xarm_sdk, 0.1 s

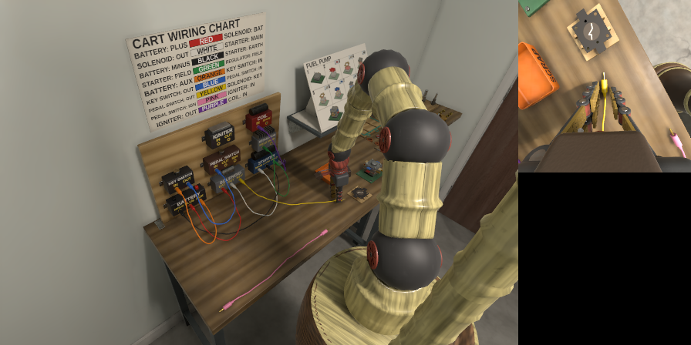R 350 -487 916, -6 -20 -98, -77 64 -8, 21. Camera 45 434 1833, 47 -59 -65, -78 -63 1
arm.set_servo_cartesian([349.6, -487.0, 915.9, -175.1, -11.1, -130.7])
arm.set_gripper_position(133)

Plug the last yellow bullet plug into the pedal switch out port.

arm.set_servo_cartesian([350.0, -487.3, 904.0, -174.8, -11.1, -130.7])
